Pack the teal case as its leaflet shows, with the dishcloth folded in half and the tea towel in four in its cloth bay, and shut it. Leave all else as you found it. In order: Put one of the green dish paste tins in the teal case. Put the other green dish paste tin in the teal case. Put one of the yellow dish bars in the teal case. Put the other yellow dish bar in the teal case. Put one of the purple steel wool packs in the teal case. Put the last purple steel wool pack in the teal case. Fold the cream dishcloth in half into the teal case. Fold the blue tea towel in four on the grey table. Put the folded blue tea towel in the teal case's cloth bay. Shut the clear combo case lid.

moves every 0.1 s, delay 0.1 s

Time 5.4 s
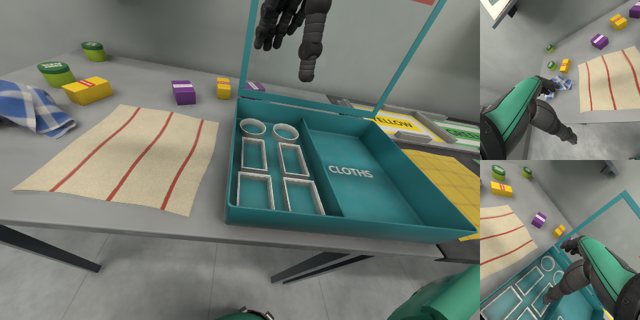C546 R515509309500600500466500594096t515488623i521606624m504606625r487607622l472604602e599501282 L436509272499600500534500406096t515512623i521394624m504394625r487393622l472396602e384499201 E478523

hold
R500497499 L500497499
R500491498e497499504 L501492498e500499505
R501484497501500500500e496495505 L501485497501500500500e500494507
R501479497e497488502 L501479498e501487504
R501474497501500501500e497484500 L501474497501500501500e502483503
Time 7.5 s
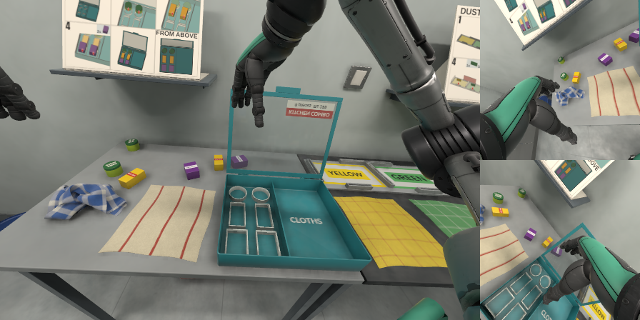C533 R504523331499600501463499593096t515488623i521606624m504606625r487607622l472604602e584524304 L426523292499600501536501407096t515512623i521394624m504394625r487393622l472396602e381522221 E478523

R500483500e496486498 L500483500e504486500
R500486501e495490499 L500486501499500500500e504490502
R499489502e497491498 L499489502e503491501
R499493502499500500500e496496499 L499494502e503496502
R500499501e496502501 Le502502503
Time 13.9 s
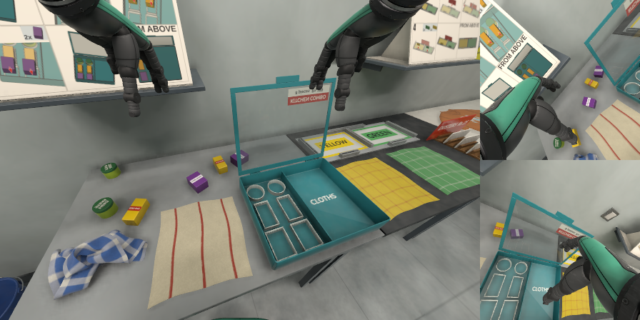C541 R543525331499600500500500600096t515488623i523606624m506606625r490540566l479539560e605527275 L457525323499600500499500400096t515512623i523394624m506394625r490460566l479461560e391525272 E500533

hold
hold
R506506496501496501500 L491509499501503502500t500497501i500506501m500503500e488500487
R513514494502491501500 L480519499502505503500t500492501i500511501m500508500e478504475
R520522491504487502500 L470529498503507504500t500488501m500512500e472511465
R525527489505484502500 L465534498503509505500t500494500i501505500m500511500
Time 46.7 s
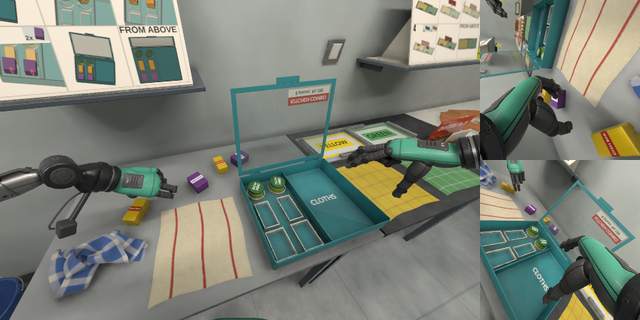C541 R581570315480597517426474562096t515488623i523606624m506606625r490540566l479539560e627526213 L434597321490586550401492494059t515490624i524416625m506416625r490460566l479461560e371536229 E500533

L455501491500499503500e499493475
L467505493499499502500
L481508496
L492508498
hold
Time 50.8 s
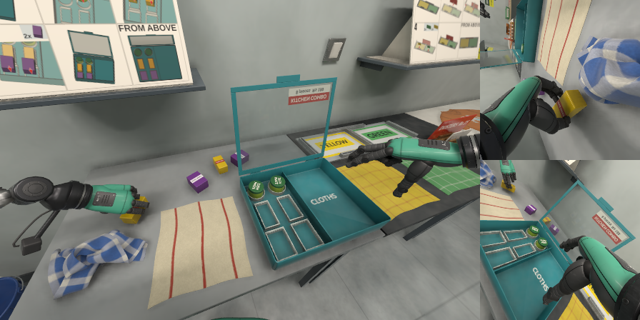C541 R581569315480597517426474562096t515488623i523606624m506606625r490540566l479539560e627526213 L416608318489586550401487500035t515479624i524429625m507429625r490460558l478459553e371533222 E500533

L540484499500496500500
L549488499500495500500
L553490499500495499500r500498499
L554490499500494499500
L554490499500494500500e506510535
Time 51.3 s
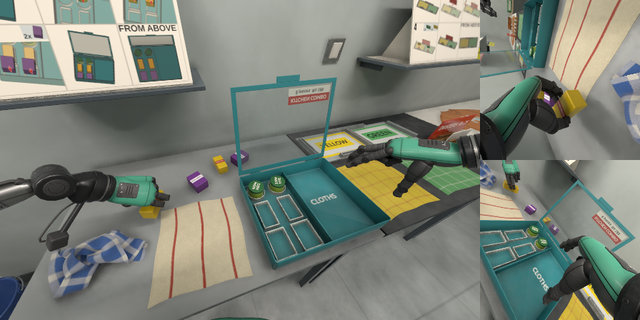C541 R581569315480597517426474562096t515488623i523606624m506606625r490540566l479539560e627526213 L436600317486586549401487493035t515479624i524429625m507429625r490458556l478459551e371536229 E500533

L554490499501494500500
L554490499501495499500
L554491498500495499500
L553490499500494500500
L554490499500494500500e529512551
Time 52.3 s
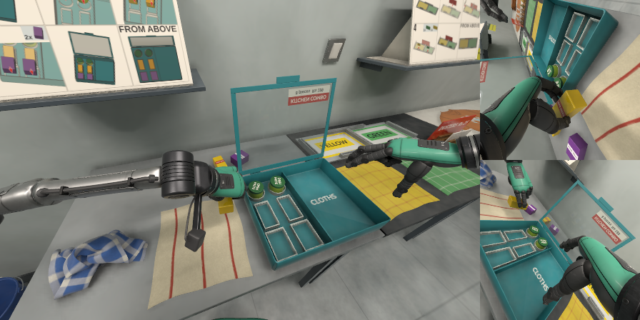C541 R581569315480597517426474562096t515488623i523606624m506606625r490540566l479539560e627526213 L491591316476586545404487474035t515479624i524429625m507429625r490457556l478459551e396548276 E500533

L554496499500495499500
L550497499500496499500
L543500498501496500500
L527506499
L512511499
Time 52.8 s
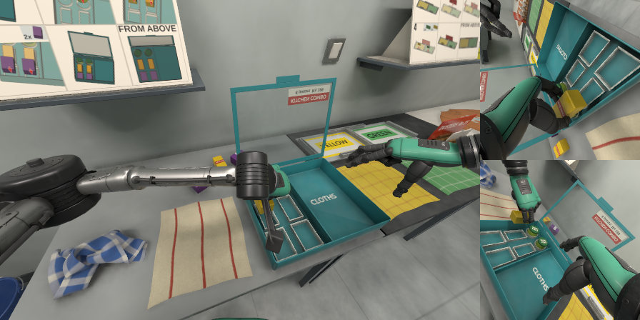C541 R581569315480597517426474562096t515488623i523606624m506606625r490540566l479539560e627526213 L517590316472586543407487465035t515479624i524429625m507429625r490457556l478459551e424551290 E500533

L501510499500500499500
hold
L499500500
hold
L500501500
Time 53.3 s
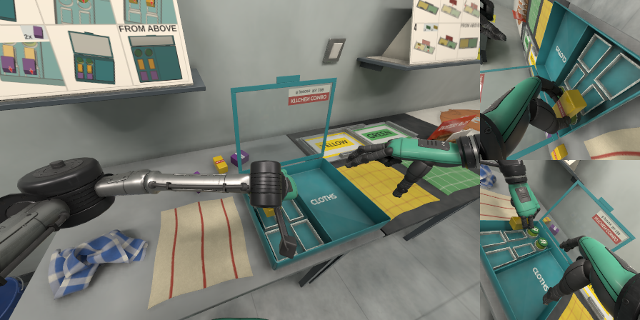C541 R581569315480597517426474562096t515488623i523606624m506606625r490540566l479539560e627526213 L520594316472586543407488464035t515479624i524429625m507429625r490457556l478459551e427553290 E500533

L501509500
L502518501e502505499
L503521501t503476494m499511497e502506498
L502520500501500500500e501507498
L501519499
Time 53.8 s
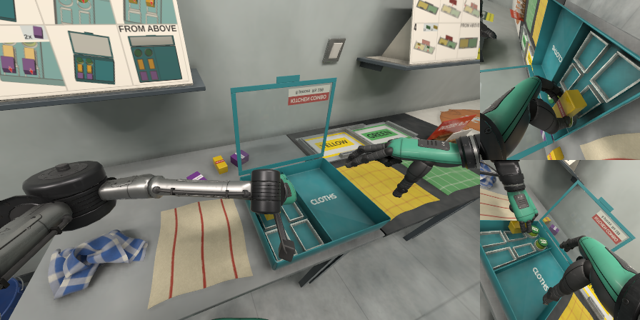C541 R581569315480597517426474562096t515488623i523606624m506606625r490540566l479539560e627526213 L521600316472586543408488464035t515479624i524429625m507429625r490457556l478459551e427555290 E500533

L500517499
L500509500
hold
hold
hold
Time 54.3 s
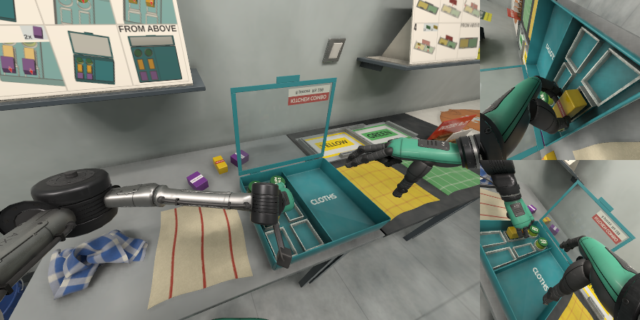C541 R581569315480597517426474562096t515488623i523606624m506606625r490540566l479539560e627526213 L521607316472585544408488464035t516479624i524429625m506429625r490457556l478459551e427558289 E500533

L500500499
L500502500
L499504500
L499504499
L500504499
L500504500
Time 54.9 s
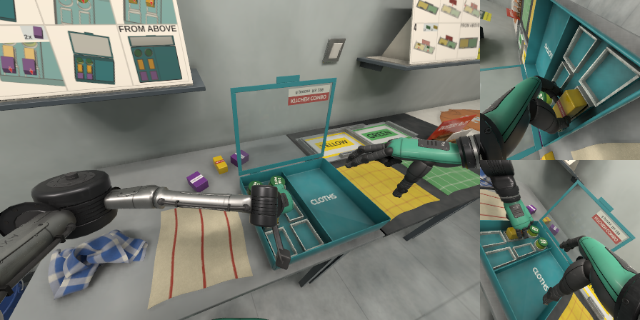C541 R581569315480597517426474562096t515488623i523606624m506606625r490540566l479539560e627526213 L521608316472585544408488464035t516479624i524429625m506429625r490457556l478459551e427559288 E500533

L500504500
L500504500
L500504499
L500504499
L500499500
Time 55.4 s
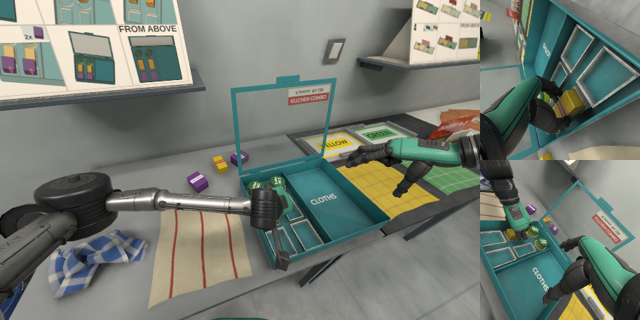C541 R581569315480597517426474562096t515488623i523606624m506606625r490540566l479539560e627526213 L521610316472585544407488464035t516479624i524429625m506429625r490457556l478459551e427560288 E500533

hold
hold
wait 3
Lt501482496i499509498m499508498
Lt500494499i500503499m500503499
Lt500501500i500499500m500499500
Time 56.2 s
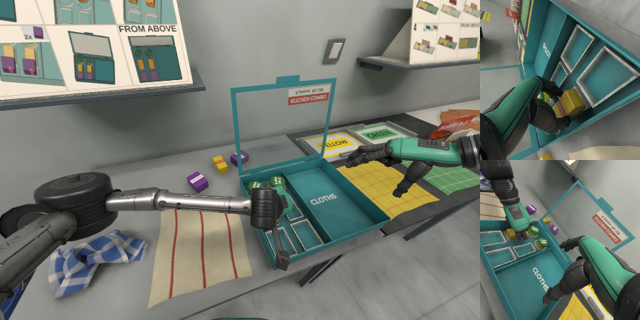C541 R581569315480597517426474562096t515488623i523606624m506606625r490540566l479539560e627526213 L521610316472585544407488464035t516479624i524429625m506429625r490457556l478459551e427560288 E500533

Lt500501500i500499500m500499500
Lt500501500i500498500m500498500
Lt500502500i500498500m500498500
Lt500503500i500497500m500497500
hold
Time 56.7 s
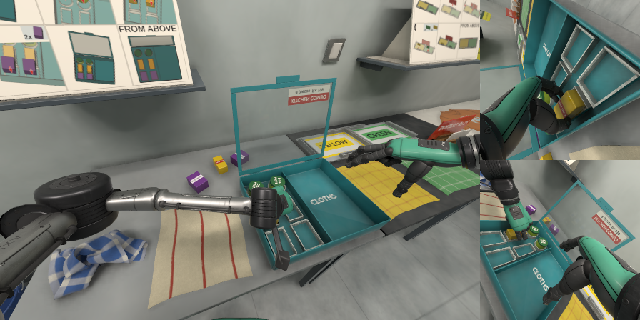C541 R581569315480597517426474562096t515488623i523606624m506606625r490540566l479539560e627526213 L521610316472585544408488464041t516482625i525427625m506427626r490457556l478459551e427560288 E500533

Lt500501500i500498500m500498500r500501502l500501501
Lt500499500r500502506l501502505
Lt499499500i499499500r500501505l500501504
Lt499499500r500501503l500501503
Lr500500502l500500502
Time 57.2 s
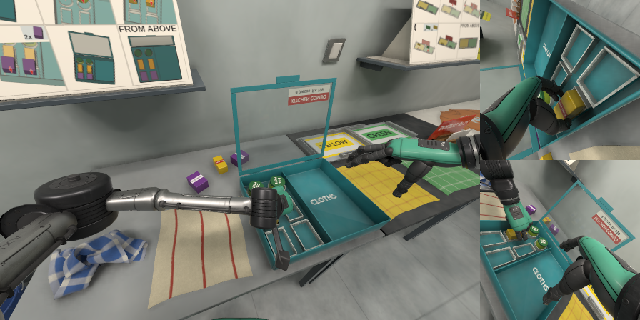C541 R581569315480597517426474562096t515488623i523606624m506606625r490540566l479539560e627526213 L521610316472585544408488464045t516484625i524424625m506424626r490459560l478460555e427560288 E500533

Lt500499500
L500500500r500500502l501500502
Lr500500502
Ll500500502
L500498499r500500502l500500502
L500489499
L500479500
L499473502500500499500r500501501
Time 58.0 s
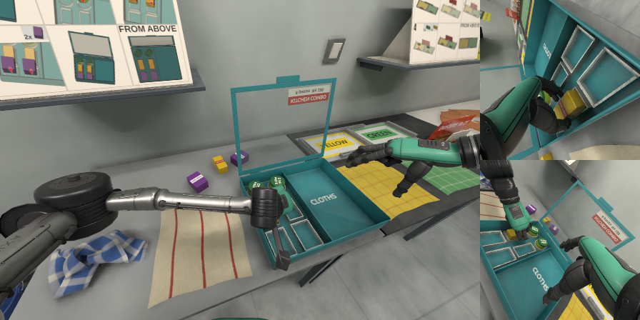C541 R581569315480597517426474562096t515488623i523606624m506606625r490540566l479539560e627526213 L521609316472585544407488464044t515483625i524424625m506424626r490459565l478461559e427560288 E500533

L495473503
L485477509500500499500
L474482516501499498500
L463489521501499497500
L457494524501499496500e456491484
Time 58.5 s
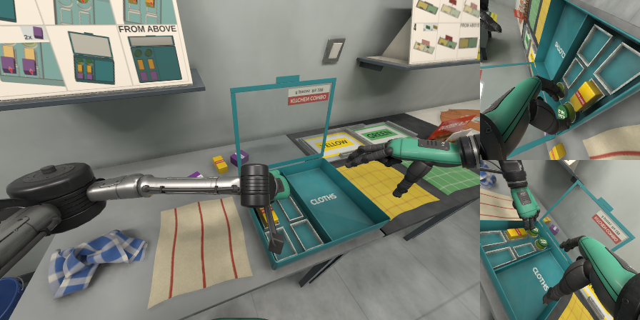C541 R581569315480597517426474562096t515488623i523606624m506606625r490540566l479539560e627526213 L516596320474586544407490464044t515483625i524424625m506424626r490460566l478461559e421555288 E500533

L454496526501499496500
L454496526502500496500
L454496526502500496500
L455496527501499496500
L456497529501499496500
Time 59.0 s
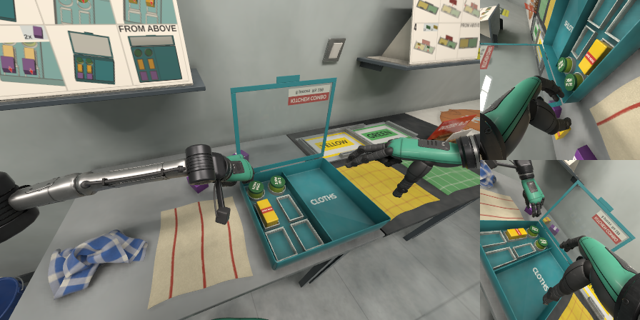C541 R581569315480597517426474562096t515488623i523606624m506606625r490540566l479539560e627526213 L493594333480586546407498463044t515483625i524424625m506424626r490460566l478461559e399551277 E500533

L460499532502499496500
L472503539502499496500
L484507545501499496500e505498506
L494509550501500496500
L499510550502500496500
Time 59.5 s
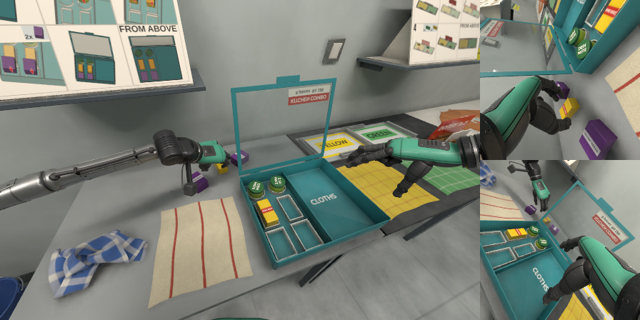C541 R581569315480597517426474562096t515488623i523606624m506606625r490540566l479539560e627526213 L476595352485587548408506461044t515483625i524424625m506424626r490460566l478461559e392549272 E500533

L501509547502499497500
L502509541502499497500
L502510528
L501511514501500499500
L501508504
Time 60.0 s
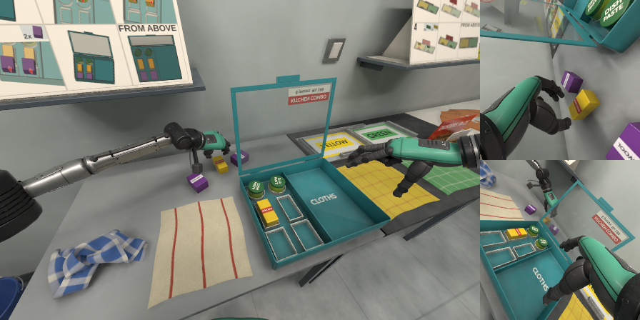C541 R581569315480597517426474562096t515488623i523606624m506606625r490540566l479539560e627526213 L476600374489586549409511461044t515483625i524424625m506424626r490460566l478461559e402551280 E500533

hold
hold
hold
L503508499501501500500t500502500i500498500m500498500
L506516498501502500500
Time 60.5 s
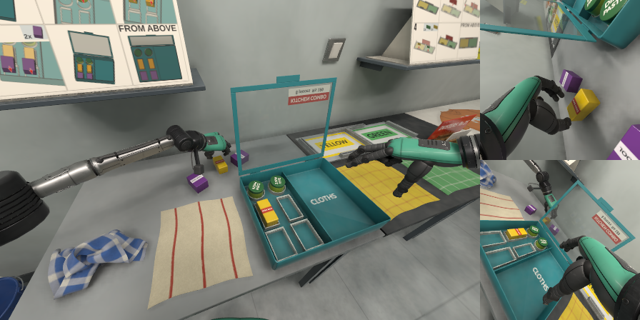C541 R581569315480597517426474562096t515488623i523606624m506606625r490540566l479539560e627526213 L476602375490586550409512461044t515483625i524424625m506424626r490460566l478461559e403552280 E500533

L505520498
L503518500
L501517500
L500514500
L500509499e501500500
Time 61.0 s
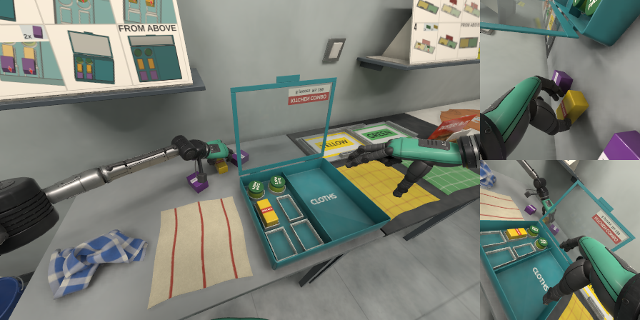C541 R581569315480597517426474562096t515488623i523606624m506606625r490540566l479539560e627526213 L478611375491586551408512462048t515484625i524422625m506422626r490460566l478461559e406556280 E500533

hold
hold
R500500500
Lt500496500i500503500m500504500
Lt500494500i500505500m500506500
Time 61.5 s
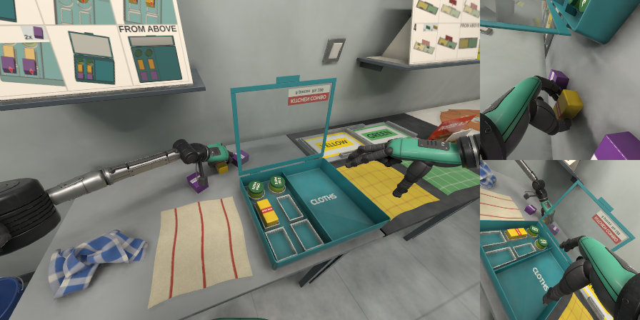C541 R581569315480597517426474562096t515488623i523606624m506606625r490540566l479539560e627526213 L478613375491586551408512462048t515484625i524422625m506422626r490460566l478461559e406556280 E500533

Li500505500m500506500
Lt500500499i500505500m500506500
L500499500t500501500i500505500m500501500
Li500505500m500501499
Lt500498500i500501500m500502499
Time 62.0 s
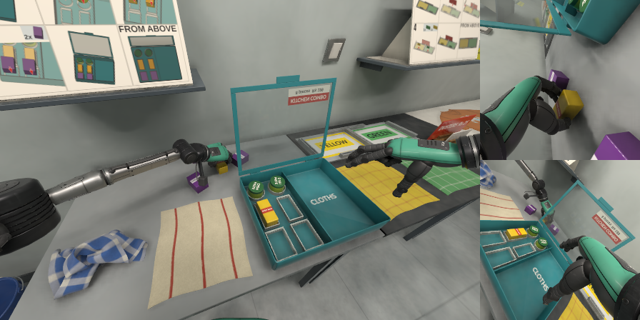C541 R581569315480597517426474562096t515488623i523606624m506606625r490540566l479539560e627526213 L478613375491586551408512462039t515483624i524429626m506428626r490460566l478461559e406556280 E500533

Lt501489498i500503499m500507498r500500499l500500499
Lt501480496i499507498m500510497r500500497l501500497
Lt502476494i499511497m500512496
Lr500500497l501499497
Lt502477494i499511497m499513496r500500497l500500498
Ll500500498
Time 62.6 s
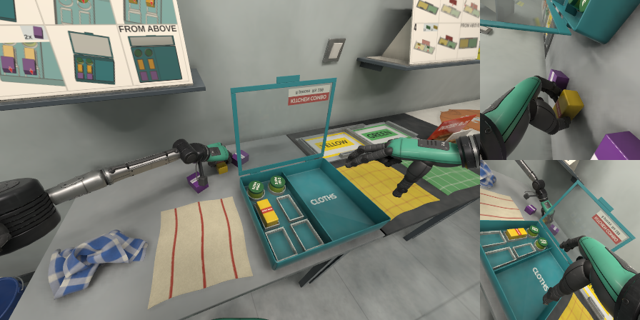C541 R581569315480597517426474562096t515488623i523606624m506606625r490540566l479539560e627526213 L478613375491586551408512462035t515480624i524430625m507430625r491460562l479460556e406556280 E500533

Lr500500497l500500498
hold
L500498500r499499497l500499498
L500488499
L500476497
L499472485500501499500t501476494r500499499l500499498
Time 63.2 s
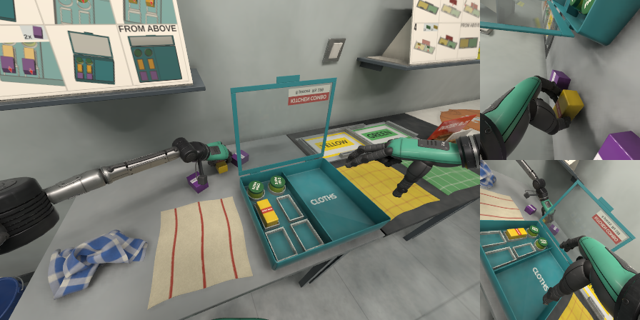C541 R581569315480597517426474562096t515488623i523606624m506606625r490540566l479539560e627526213 L478610374491586551408512462035t516480624i524430625m506431625r490459558l478459553e406556280 E500533

L498476471500502500500
L497483457500502500500
L498486450500502500500r500499499
L503488446500502500500
L511488447500503500500
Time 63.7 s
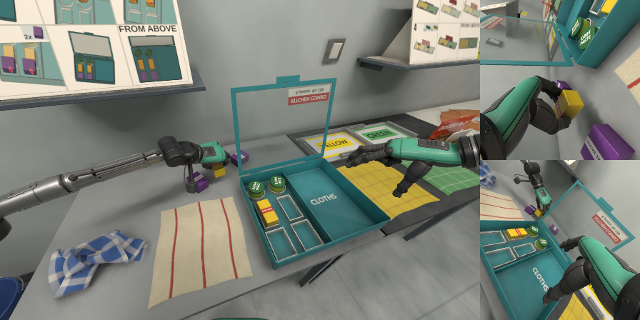C541 R581569315480597517426474562096t515488623i523606624m506606625r490540566l479539560e627526213 L477600356493585552407513465035t516480624i524431625m506431625r490458556l478458551e394553272 E500533

L523488452499503500500e493498493
L533488458499503500500
L540488462
L543489465500502500500
L546490471500503500500
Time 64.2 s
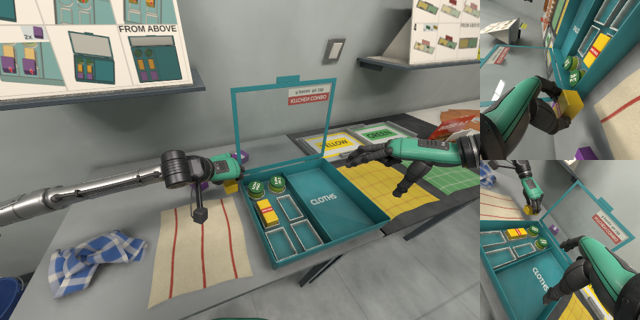C541 R581569315480597517426474562096t515488623i523606624m506606625r490540566l479539560e627526213 L492594333495585552406513469035t516480624i524431625m506431625r490458556l478458551e392554269 E500533

L550493478499503500500
L553495485499503500500e542508528
L555497490500503500500e546506527
L556498493e549506523
L555498493500502500500e550505519
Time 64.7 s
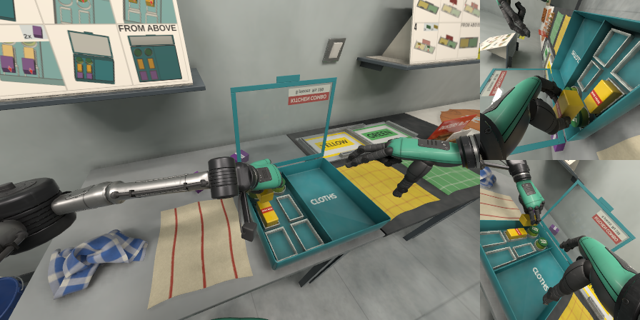C541 R581569315480597517426474562096t515488623i523606624m506606625r490540566l479539560e627526213 L519591324497586551404512474035t516480624i524431625m506431625r490458556l478458551e410558282 E500533

L552498493500503500500
L545500494
L529507497501502499500
L512513499
L502510500t500476494r500499500
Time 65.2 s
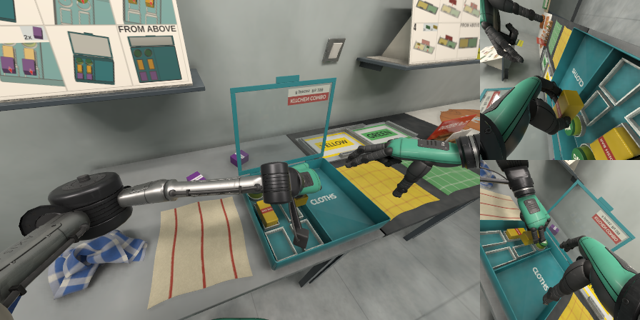C541 R581570315480597517426474562096t515488623i523606624m506606625r490540566l479539560e626526213 L541593322499586552403512477035t516480624i524431625m506431625r490458556l478458551e432561289 E500533

L499503500500500500500
hold
hold
L501509500
L501518501501500501500
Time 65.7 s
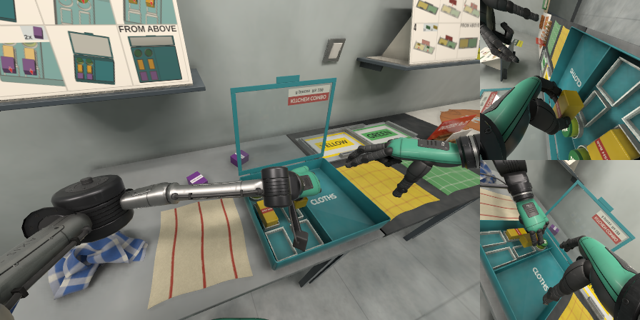C541 R581569315480597517426474562096t515488623i523606624m506606625r490540566l479539560e627526213 L541595322499586552403512478035t515480624i524431625m506431625r490457556l478458551e433562288 E500533

L501523501501500502500
L500520500
L500518499
L500515499e501504498
L500510500
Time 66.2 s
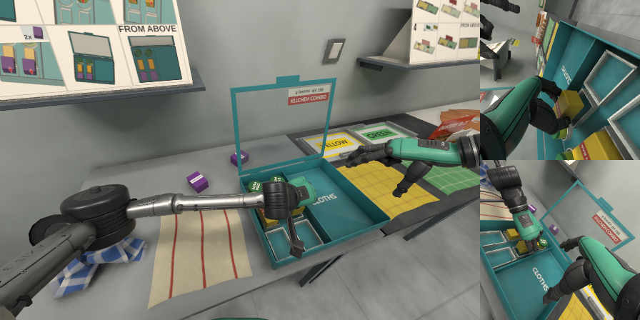C541 R581569315480597517426474562096t515488623i523606624m506606625r490540566l479539560e627526213 L541606322497585552403511478035t515480624i524431625m506431625r490457556l478458551e434567287 E500533

hold
hold
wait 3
L500501499
L500503499500499500500
L500504499
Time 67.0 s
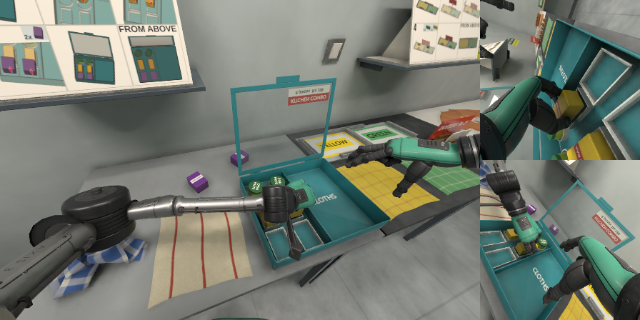C541 R581569315480597517426474562096t515488623i523606624m506606625r490540566l479539560e627526213 L541608322497585552403511477035t515480624i524431625m506431625r490457556l478458551e434567286 E500533

L500504500
L500504500
L500504499
L500504499
L499504499
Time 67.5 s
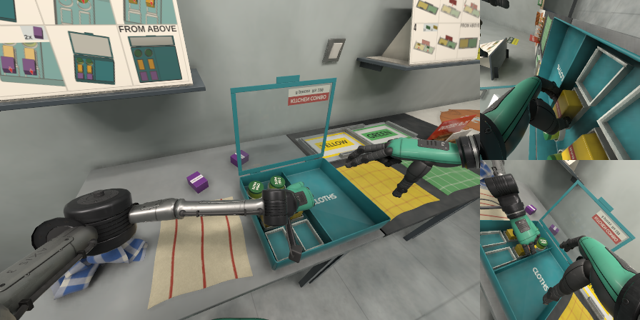C541 R581569315480597517426474562096t515488623i523606624m506606625r490540566l479539560e627526213 L542611322497585552403511477035t515480624i524431625m506431625r490457556l478458551e435569286 E500533

L499504500
L500504500
L500503500500500501500
L500499500500500500500
hold
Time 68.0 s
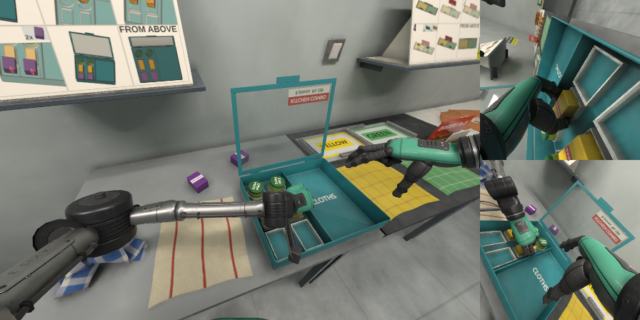C541 R581569315480597517426474562096t515488623i523606624m506606625r490540566l479539560e627526213 L542612322497585553403511477035t514480624i524431625m506431625r490457556l478458551e435569285 E500533

hold
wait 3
L499500500t501483497i499507499m500509497
Lt500495499i500502499m500503499
L498500500500500501500t500501500i500499500m500499500
Lt500501500i500499500m500499500
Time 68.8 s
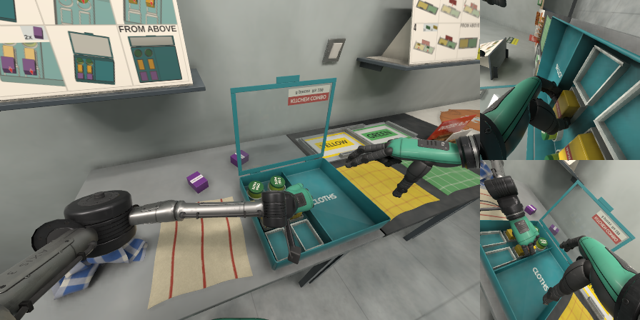C541 R581569315480597517426474562096t515488623i523606624m506606625r490540566l479539560e627526213 L541612322497585553403511477037t514481624i524430625m506430625r490457556l478458551e434569285 E500533

Lt500502500i500498500m500498500
Lt500502500i500498500m500498500
Lt500503500i500497500m500497500
Lt500501500m500496500
L500498499
L500489499
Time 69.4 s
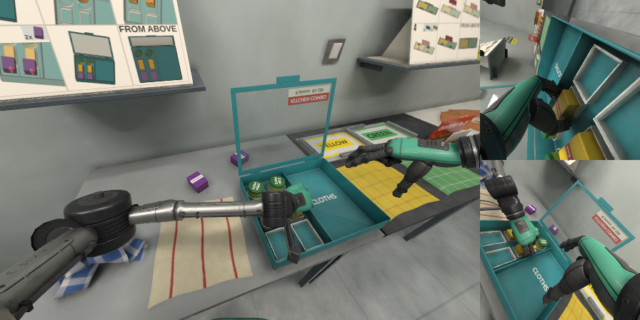C541 R581569315480597517426474562096t515488623i523606624m506606625r490540566l479539560e627526213 L541612322496585553403510477043t515485624i524426625m506427625r490457556l478458551e434569285 E500533

L500478500500500499500
L498472500t500499500i500499500m500498500r500502504l500501501
L494471501499499499500m500499500r500501503l501502505
L481476504499497499500i500499500r500503504l500501504
L468483508498495499500t500499500i500499500r500501505l500501503
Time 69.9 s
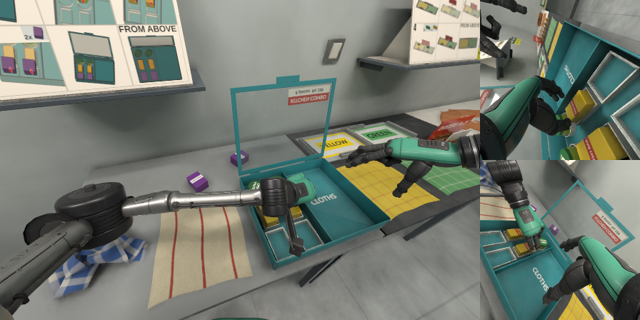C541 R581569315480597517426474562096t515488623i523606624m506606625r490540566l479539560e627526213 L539601322497585552404512476045t515484624i524425625m506423625r490458559l479460554e433566287 E500533

L456490511497493499500l501502503e463491494
L450493513497492498500r500499503l501502503e459491490
L448496513497492498500r500500502e457493486
L448498513497492498500r500500502l500500501e459494483
L448499513497492499500l500499501e461492481
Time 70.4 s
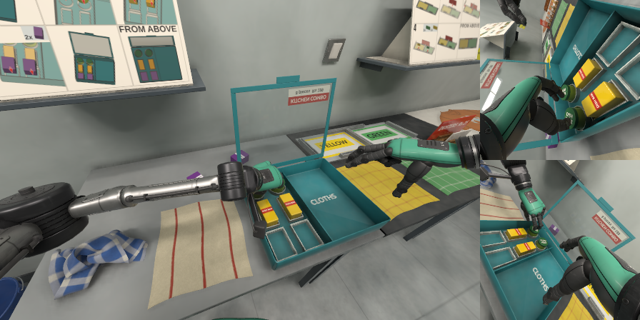C541 R581569315480597517426474562096t515488623i523606624m506606625r490540566l479539560e627526213 L515596328494588547408513463045t515483624i524424625m506423625r490460565l479462558e414562283 E500533

L448500514497492499500e463491479
L448501515497492499500l500499501e466491478
L449502517497491498500e469490478
L450502519497491498500
L450503521497492499500
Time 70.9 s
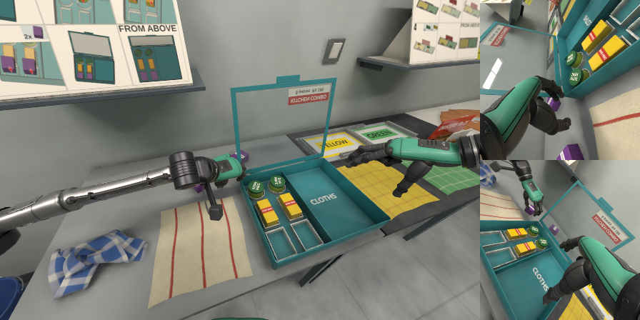C541 R581569315480597517426474562096t515488623i523606624m506606625r490540566l479539560e627526213 L488597335490590542415514449045t515483624i524424625m506423625r490460566l479461559e395557271 E500533

L451503522497492499500
L452503523497492498500
L454502522497492498500
L459503520498493499500
L472506513
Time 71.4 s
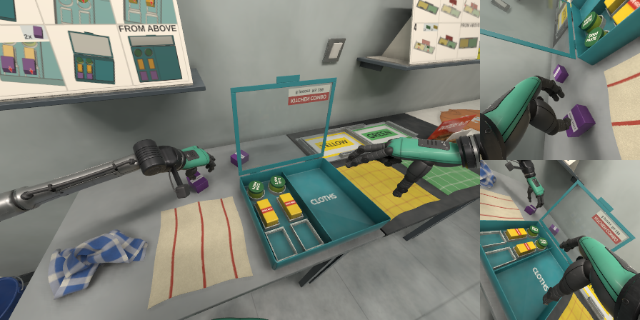C541 R581569315480597517426474562096t515488623i523606624m506606625r490540566l479539560e627526213 L463598347487593535423513437045t515483624i524424625m506423625r490460566l479461559e385552262 E500533

L485509506499498500500
L495507502
hold
hold
hold
L502504500t500506500i500494500m500495500
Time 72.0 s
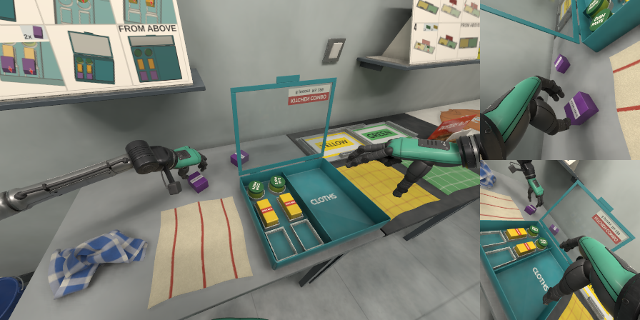C541 R581569315480597517426474562096t515488623i523606624m506606625r490540566l479539560e627526213 L457601349487593534425513435045t515483624i524424625m506423625r490460566l479461559e384552260 E500533

L503509500501500500500t500511500i500488500m500489500
L503512500t500512500i500488500m500489500
L503512500
L502513500m500497500e502502502
L500515500
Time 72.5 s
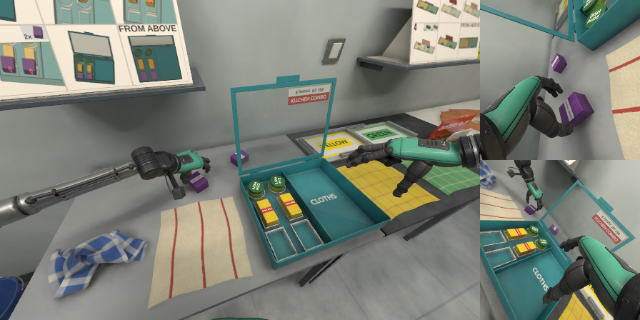C541 R581569315480597517426474562096t515488623i523606624m506606625r490540566l479539560e627526213 L459606349487593534425513435069t515495624i524411625m507412625r490460566l479461559e385554260 E500533

L500514501
L500513500
L500507500
L500503499
hold
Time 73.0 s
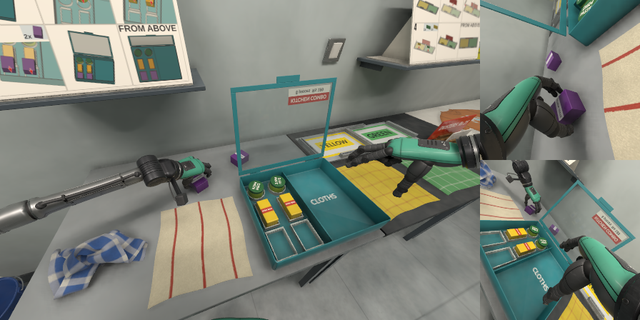C541 R581569315480597517426474562096t515488623i523606624m506606625r490540566l479539560e627526213 L459612349487593534425513435070t515496624i524411625m507411626r490460566l479461559e386556261 E500533

hold
L500499500
hold
hold
L500498500
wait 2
L500500500
